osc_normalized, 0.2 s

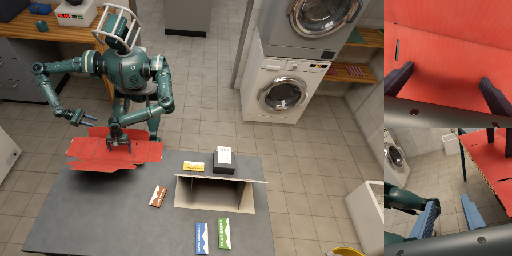R 326 -183 40, 1 93 -38, 100 -1 0, 42. L 508 30 16, 15 0 -99, -1 -100 0, 110. Base. Camera 1287 453 1194, -64 0 -76, -6 100 4

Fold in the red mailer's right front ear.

[0.150, -0.008, 0.004, -0.010, -0.013, 0.014, 0.05, 0.000, 0.000, 0.000, 0.000, 0.000, 0.000, -1.00, 0.000, 0.000, 0.000]
